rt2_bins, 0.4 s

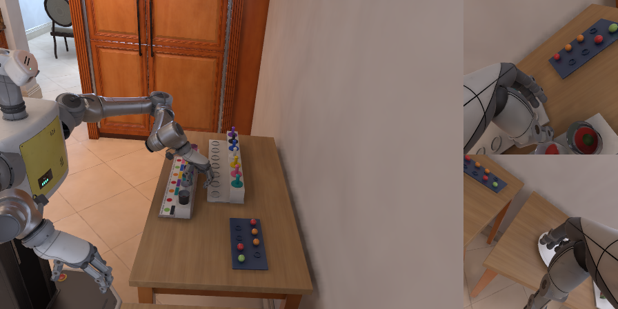R 407 -388 226, 0 0 -100, 100 0 0, 104, tips 9 -10 133, 25 112 135, 7 113 135, -11 113 131. L 606 162 125, -1 0 -100, -100 -7 1, 41, tips 14 -22 134, 25 -79 135, 7 -79 135, -11 -43 71. Base. Camera 728 -884 908, 0 86 -52, 99 6 10

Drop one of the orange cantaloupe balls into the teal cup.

0 128 128 128 128 128 128 0 128 128 128 128 128 128 128 128 128 128 128 128 194 94 108 128 128 128 153 128 128 128 128 128 128 128 128 128 128 128 128 128 128 128
